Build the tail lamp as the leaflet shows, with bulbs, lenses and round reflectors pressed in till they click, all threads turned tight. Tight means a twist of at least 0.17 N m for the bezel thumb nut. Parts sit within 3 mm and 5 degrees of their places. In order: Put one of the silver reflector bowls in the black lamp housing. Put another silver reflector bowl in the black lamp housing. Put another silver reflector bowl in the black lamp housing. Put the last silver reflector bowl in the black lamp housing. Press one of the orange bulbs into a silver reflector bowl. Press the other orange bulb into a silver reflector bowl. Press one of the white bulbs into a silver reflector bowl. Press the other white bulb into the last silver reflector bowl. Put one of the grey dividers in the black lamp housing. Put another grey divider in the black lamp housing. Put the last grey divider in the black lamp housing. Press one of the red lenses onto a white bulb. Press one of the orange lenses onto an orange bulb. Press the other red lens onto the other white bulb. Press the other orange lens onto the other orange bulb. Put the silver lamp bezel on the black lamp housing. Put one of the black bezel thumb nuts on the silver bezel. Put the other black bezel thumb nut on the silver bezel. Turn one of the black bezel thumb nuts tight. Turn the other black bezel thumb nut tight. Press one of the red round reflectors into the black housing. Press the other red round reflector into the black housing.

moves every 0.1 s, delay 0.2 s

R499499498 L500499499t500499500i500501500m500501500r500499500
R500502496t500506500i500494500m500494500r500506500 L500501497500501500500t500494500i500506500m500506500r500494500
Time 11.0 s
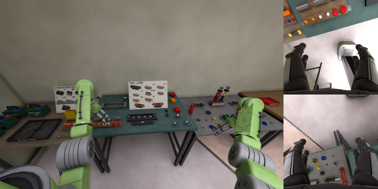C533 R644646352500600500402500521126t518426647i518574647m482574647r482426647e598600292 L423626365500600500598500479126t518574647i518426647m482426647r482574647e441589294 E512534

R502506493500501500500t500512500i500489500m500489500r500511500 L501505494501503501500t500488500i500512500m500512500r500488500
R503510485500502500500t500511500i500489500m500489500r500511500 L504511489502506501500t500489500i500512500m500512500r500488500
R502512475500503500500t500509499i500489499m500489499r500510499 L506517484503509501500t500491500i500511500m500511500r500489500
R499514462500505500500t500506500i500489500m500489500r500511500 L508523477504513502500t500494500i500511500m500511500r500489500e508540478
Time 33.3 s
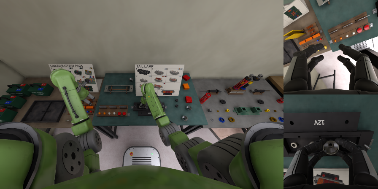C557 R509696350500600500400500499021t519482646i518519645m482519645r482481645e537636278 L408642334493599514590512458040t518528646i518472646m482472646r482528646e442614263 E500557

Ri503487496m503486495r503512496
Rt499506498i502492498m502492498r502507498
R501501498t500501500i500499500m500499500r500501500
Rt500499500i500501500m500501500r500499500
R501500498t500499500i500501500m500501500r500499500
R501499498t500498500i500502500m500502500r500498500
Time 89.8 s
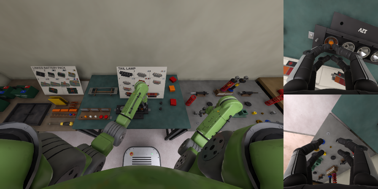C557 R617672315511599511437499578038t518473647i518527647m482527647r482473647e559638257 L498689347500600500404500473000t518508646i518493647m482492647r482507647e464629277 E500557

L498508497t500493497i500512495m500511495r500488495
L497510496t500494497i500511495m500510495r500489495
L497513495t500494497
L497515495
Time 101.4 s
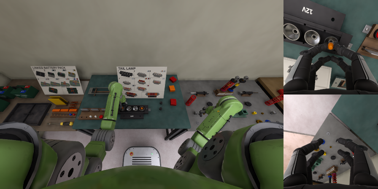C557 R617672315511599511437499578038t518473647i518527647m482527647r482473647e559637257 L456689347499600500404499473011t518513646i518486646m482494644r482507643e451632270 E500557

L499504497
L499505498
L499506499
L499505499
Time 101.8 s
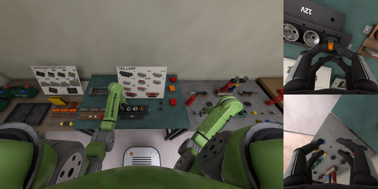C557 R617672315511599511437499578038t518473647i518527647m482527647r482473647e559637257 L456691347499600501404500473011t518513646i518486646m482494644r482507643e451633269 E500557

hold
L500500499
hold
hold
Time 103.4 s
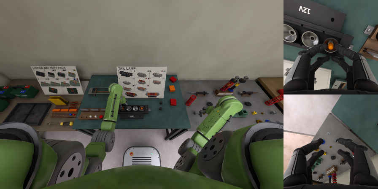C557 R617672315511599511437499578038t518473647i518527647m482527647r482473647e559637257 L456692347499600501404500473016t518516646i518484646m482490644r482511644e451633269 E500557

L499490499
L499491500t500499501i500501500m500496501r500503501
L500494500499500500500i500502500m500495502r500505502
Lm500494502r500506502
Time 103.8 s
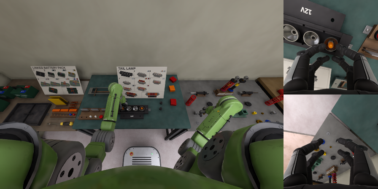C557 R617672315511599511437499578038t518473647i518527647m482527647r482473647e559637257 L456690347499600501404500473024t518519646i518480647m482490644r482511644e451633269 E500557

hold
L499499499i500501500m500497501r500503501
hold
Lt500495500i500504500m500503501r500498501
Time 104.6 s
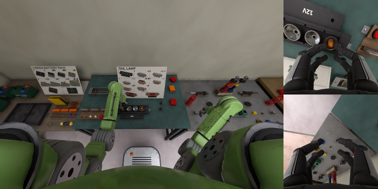C557 R617672315511599511437499578038t518473647i518527647m482527647r482473647e559637257 L456688347499600500404499473016t518516647i518483647m482484647r482516647e451632270 E500557

Lt500495500i500505500m500505500
L499500499t500495500i500505500m500506500r500495500
L499503499t500496500i500505500m500505500r500495500
L499506499i500505500r500495500
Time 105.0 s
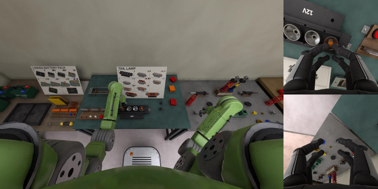C557 R617672315511599511437499578038t518473647i518527647m482527647r482473647e559637257 L456688347499600500404499473002t518508647i518490647m482491647r482510646e451632270 E500557

L500506498t500497498i500505498m500504498r500496498
L499508497t500493497i500509496m500510496r500492496
L499511497i500509496m500510495r500492496
L498513496
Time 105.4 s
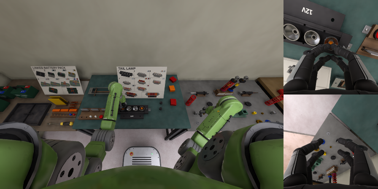C557 R617672315511599511437499578038t518473647i518527647m482527647r482473647e559637257 L456690347499600500404499473000t519506647i518493647m482494647r482507647e451632270 E500557

L498514495
L498515495
L498516495499500500500
hold
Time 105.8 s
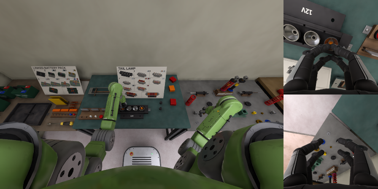C556 R617672316511599511437498578038t518473647i518527647m482527647r482473647e559637258 L455690348499600501404500473000t519505647i518492646m482495647r482507646e450633271 E500557

L499516495
hold
hold
L499508495t500494498m500507497r500493497
L497500495500499500500t500500499i500503499m500501498r500499498
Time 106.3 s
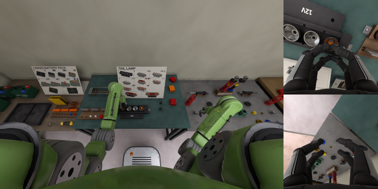C556 R617672316511599511437498578038t518473647i518527647m482527647r482473647e559637258 L455690348500600500404500473000t518505646i518492646m482495646r482507646e450632272 E500557

L489489493500494500500t500510500i500494500m500490500r500508500
L477479490500487501500t500516500i500489500m500485500r500513500
L460480485501479501500i500489500r500512501
L446488481501472500500
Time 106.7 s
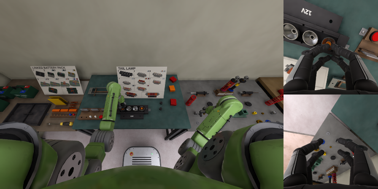C557 R617672315511599511437499578038t518473647i518527647m482527647r482473647e559637256 L452687345500600499406500466005t518510646i518489646m482491646r482510646e450632268 E500557

L440494481500469500500
L439496482500469500500i500499500
L439497482500469501500
L439497482499468501500
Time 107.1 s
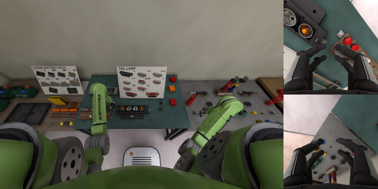C556 R617672315511599511437498578038t518473647i518527647m482527647r482473647e559637258 L430682339500600500428500431025t518520646i518480646m482480647r482520647e446630264 E500557

L439496481499468501500
L440496481500469501500
L446498482500473501500
L455500485500478501500
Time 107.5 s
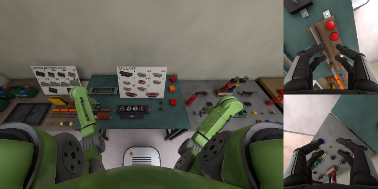C557 R617672315511599511437499578038t518473647i518527647m482527647r482473647e559637257 L403681330501600500467500405025t518520646i518480646m482480647r482520647e441629263 E500557

L468504490500484501500
L479508494500489501500
L489508497500494501500
L496505498
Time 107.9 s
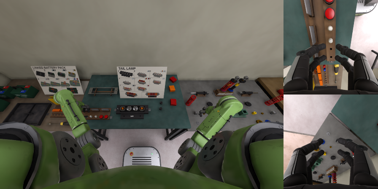C557 R617672315511599511437499578038t518473647i518527647m482527647r482473647e560637257 L387681325501600500495500400025t518520646i518480646m482480647r482520647e435627265 E500557

hold
L501500499
hold
hold
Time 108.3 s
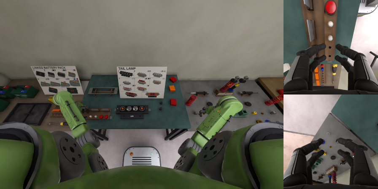C557 R617672315511599511437499578038t518473647i518527647m482527647r482473647e559637257 L384684324500600500501500400025t518520646i518480646m482480647r482520647e433628265 E500557

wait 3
L502503500
L505506500
L506512500
L506518500
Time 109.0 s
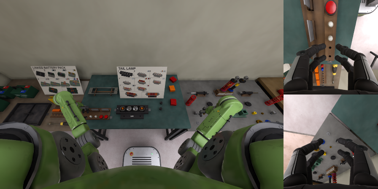C557 R617672315511599511437499578038t518473647i518527647m482527647r482473647e559637257 L385685325500600500500500400025t518520646i518480646m482480647r482520647e434628265 E500557

L505518500
L502514500
L501508500
L500504499500499500500
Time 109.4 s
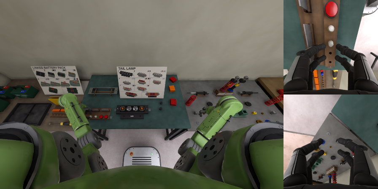C557 R617672315511599511437499578038t518473647i518527647m482527647r482473647e559637257 L387691325500600499500499400025t518520646i518480646m482480647r482520647e435630265 E500557

hold
hold
hold
Lt500495500i500505500m500505500r500495500
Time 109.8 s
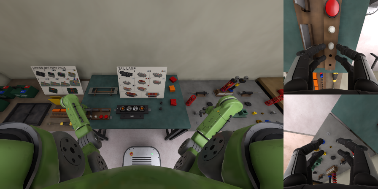C557 R617672315511599511437499578038t518473647i518527647m482527647r482473647e559637257 L387694325500600499501499400025t518520646i518480646m482480647r482520647e435630265 E500557

Lt500490500i500510500
Lt500494500i500505500m500505500r500495500
Lt500496500i500505500m500505500r500495500
Lt500501500i500500499m500505500r500495500
Lt500498499i500504498m500502499r500497499
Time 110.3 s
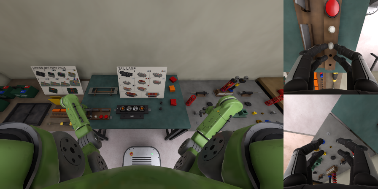C557 R617672315511599511437499578038t518473647i518527647m482527647r482473647e559637257 L387694325500600499501499400014t518514647i518485647m482485647r482515647e435630265 E500557

Lt500494498i500509497m500506497r500494497
Lt500490496i500514495m500510495r500490495
Lt500490496i500514495
Lt500490496i500514495m500507497r500493497
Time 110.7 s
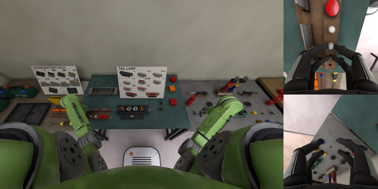C557 R617672315511599511437499578038t518473647i518527647m482527647r482473647e559637257 L387694325500600499501499400012t518514646i518486646m482490645r482509645e435630265 E500557

Lm500505498r500495498
hold
hold
L500494499
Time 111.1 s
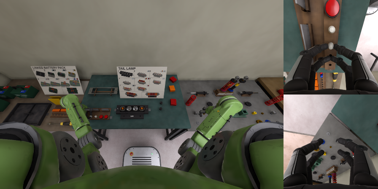C557 R617672315511599511437499578038t518473647i518527647m482527647r482473647e559637257 L387694325500600499501499400011t518513646i518486647m482494643r482506643e435630265 E500557

L500486499
L501475499500501500500
L505468500500504500500e501494501
L524470505500510500500e508496498
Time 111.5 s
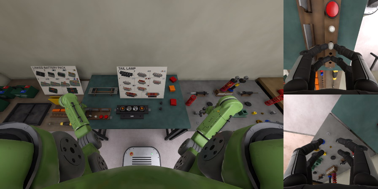C557 R617672315511599511437499578038t518473647i518527647m482527647r482473647e560637257 L387690325500600500501500400011t518513646i518486647m482494643r482506643e435630265 E500557

L545478510500517500500e515498495
L560489513499522499500
L567497515499524499500
L569500515500525499500
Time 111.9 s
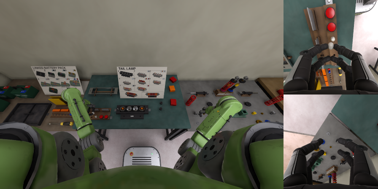C557 R618672315511599511437499578038t518473647i518527647m482527647r482473647e560637257 L401679328499600500482500402011t518513646i518486647m482494643r482506643e439628263 E500557

L569501515500526499500
L569501515500526499500
L569501515500525499500
L569501515500525499500
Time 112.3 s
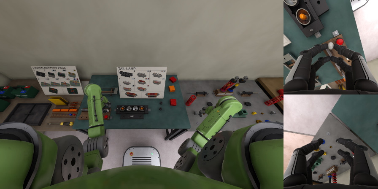C557 R617672315511599511437499578038t518473647i518527647m482527647r482473647e559637257 L430679335499600499447499415011t518513646i518486647m482494643r482506643e446628261 E500557

Re500499500 L569501515500525499500e513501518
L569501515500526499500e516501522
L567502515499525498500
L559507513500522498500
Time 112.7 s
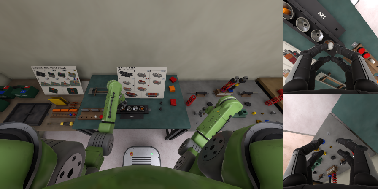C557 R617672315511599511437499578038t518473647i518527647m482527647r482473647e559637257 L456679341498600500423498437011t518513646i518486647m482494643r482506643e451628266 E500557

L546513510500518499500
L526520505500513499500
L509522501501509499500
L500517498501505499500
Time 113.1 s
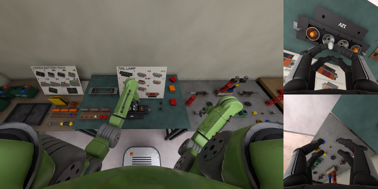C557 R617672315511599511437499578038t518473647i518527647m482527647r482473647e559636257 L481682347498600499406498465011t518513646i518486647m482494643r482506643e458627275 E500557

L498508498
L499503499
hold
hold
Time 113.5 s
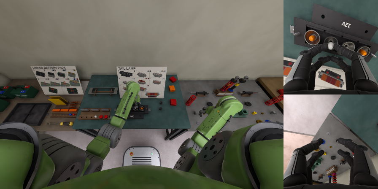C557 R617672315511599511437499578038t518473647i518527647m482527647r482473647e559636257 L484689347499600499404499473011t518513646i518486647m482494643r482506643e459629275 E500557

hold
hold
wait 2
L498500499
L498502498501500499500
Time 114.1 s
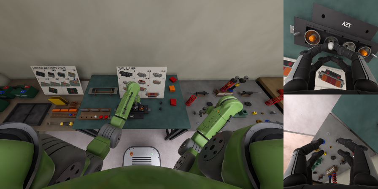C557 R617672315511599511437499578038t518473647i518527647m482527647r482473647e559636257 L484689348499600500404499473011t518513646i518486647m482494643r482506643e459629275 E500557

L498503498
L499504498
L499505499
L499506499
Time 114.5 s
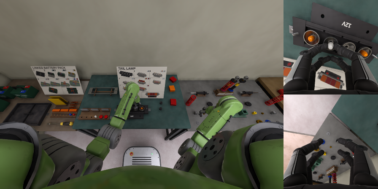C557 R617672315511599511437499578038t518473647i518527647m482527647r482473647e559636257 L483690347500600500404500473011t518513646i518486647m482494643r482506643e459630274 E500557

L499504499
hold
L499500499
hold
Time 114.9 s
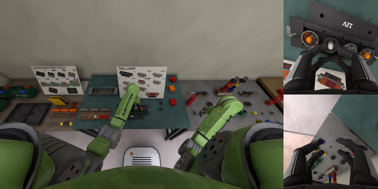C557 R617672315511599511437499578038t518473647i518527647m482527647r482473647e559636257 L483692347500600500404500473011t518513646i518486647m482494643r482506643e459630274 E500557

hold
Lt500494498i500508497m500503499r500497499
Lt500499500i500502500m500501500r500499500
L499498499t500501500i500499500m500499500r500501500
Lt500502500i500498500m500498500r500502500
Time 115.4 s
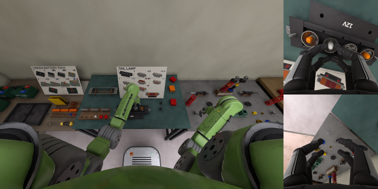C557 R617672315511599511437499578038t518473647i518527647m482527647r482473647e559636257 L483693347500600500404500473011t518513646i518486647m482494643r482506643e459630274 E500557

Lt500502500i500498500m500498500r500502500
Lt500503500i500497500m500497500r500503500
Li500497500
Lt500503500
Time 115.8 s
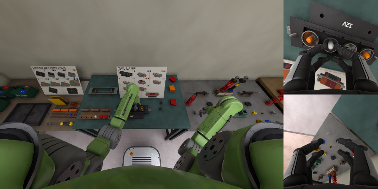C557 R617672315511599511437499578038t518473647i518527647m482527647r482473647e559636257 L483692347500600500404500473014t518515647i518484647m482492644r482508644e459630274 E500557

Lt500503500i500496500
hold
L499498499
L499493499t500503501i500497501
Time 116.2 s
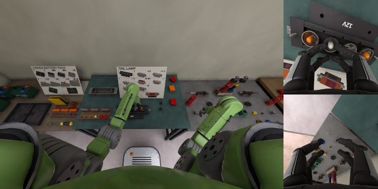C557 R617672315511599511437499578038t518473647i518527647m482527647r482473647e559636257 L483692347500600500404500473017t518516646i518483646m482490644r482510644e459630274 E500557

L500490499i500499501
L500491499t500499500i500501500m500497501r500504501
L500494499499500500500i500502500m500495502r500505502
Lm500494502r500506502
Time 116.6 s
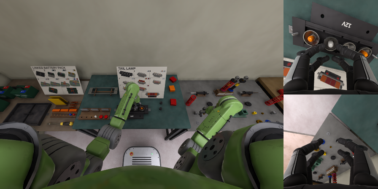C557 R617672315511599511437499578038t518473647i518527647m482527647r482473647e559636257 L483690347500600500404500473023t518519647i518480647m482489644r482510644e459630274 E500557

hold
Lm500497501r500503501
hold
Lt500496501i500505500m500503501r500497501
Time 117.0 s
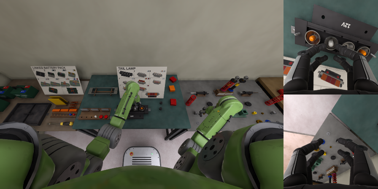C557 R617672315511599511437499578038t518473647i518527647m482527647r482473647e559636257 L484688347500600499404500473020t518518646i518482647m482484646r482516646e459629274 E500557

Lt500496500r500496500
Lt500495500i500505500m500505500r500495500
Lt500495500i500505500m500505500r500495500
Lt500495500i500505500m500505500r500495500
Lt500495500i500505500m500505500r500495500
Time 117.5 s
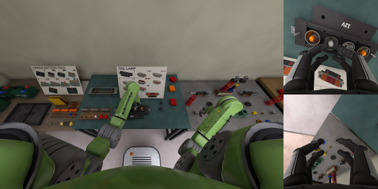C557 R617672315511599511437499578038t518473647i518527647m482527647r482473647e559636257 L484688347500600499404500473012t518514647i518486647m482486647r482514647e459629274 E500557

Lt500495500i500506500m500505500r500495500
L499502499t500495500i500506500m500506500r500495500
L499505499t500498499i500504498m500504498r500496498
L499506498t500493497i500510496m500510496r500490496
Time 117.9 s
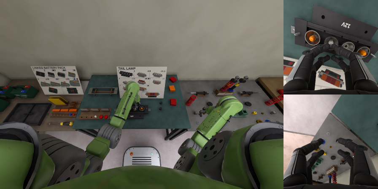C557 R617672315511599511437499578038t518473647i518527647m482527647r482473647e559636257 L484688347500600499404500473000t518508647i518492647m482492647r482508647e459629274 E500557

L498507497t500490495i500515493m500515493r500485493
L498509497t500493497i500510496m500510496r500490496
L497512497m500509496
L497514496
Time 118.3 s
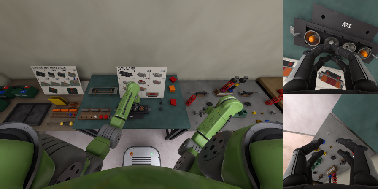C557 R617672315511599511437499578038t518473647i518527647m482527647r482473647e559637257 L484690348500600500404500473000t518506646i518493646m482494646r482506646e459629275 E500557

L497516495
L497516495
hold
L497516495
hold
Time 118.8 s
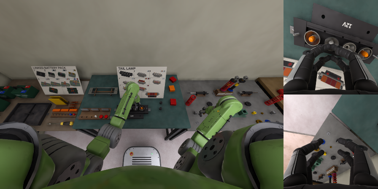C556 R617672316511599511437498578038t518473647i518527647m482527647r482473647e559637258 L484690348501600500404501473000t518506646i518493646m482494647r482506646e459630276 E500557

hold
L497509495t500494498i500509497m500508496r500492496
L495500494500499501500t500501499i500502499m500500498r500500498
L487489493500495501500t500510501i500492501m500490500r500510500
L476479491501489501500t500515501i500488500m500486500r500514500
L459480488501482500500i500489500
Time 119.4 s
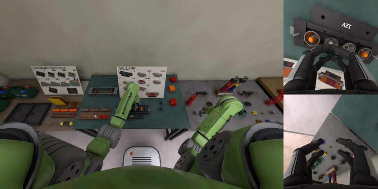C557 R617672315511599511437499578038t518473647i518527647m482527647r482473647e559636257 L483690347501600499404500472000t518505646i518492646m482494646r482506646e458629274 E500557

L445488484501476500500
L439494483500474501500i500497500
L438496485500474501500
L438497486500473501500
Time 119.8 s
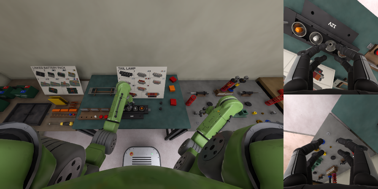C557 R617672315511599511437498578038t518473647i518527647m482527647r482473647e559636257 L467683342500600500414500449023t518520647i518480647m482481646r482519646e453629266 E500557

L438497485500473501500
L438496484500473501500
L438496483500473501500e492500496
L437496484500473501500e491500501
